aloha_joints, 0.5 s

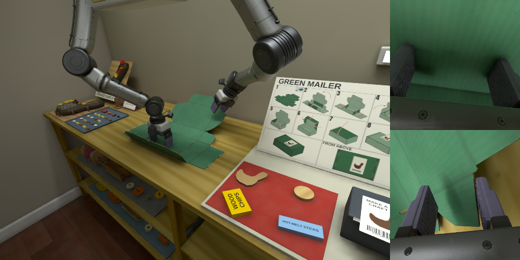R joints 1 38 -51 97 58 -47 -33, 265 -147 107, -2 56 -83, 88 -38 -27, 49. L joints -31 4 -46 83 -23 -59 52, 5 15 15, 0 0 -100, -5 -100 0, 90. Torso joints 752. Base. Camera -560 -604 478, 72 53 -45, 56 -82 -7
[-0.548, 0.072, -0.805, 1.444, -0.396, -1.036, 0.906, 0.96, 0.010, 0.670, -0.897, 1.689, 1.009, -0.816, -0.581, 0.52, 0.752, 0.000, 0.000, 0.000]

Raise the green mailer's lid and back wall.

[-0.530, 0.068, -0.811, 1.403, -0.393, -1.015, 0.893, 0.96, -0.026, 0.720, -0.889, 1.768, 1.070, -0.809, -0.583, 0.52, 0.751, 0.000, 0.000, 0.000]
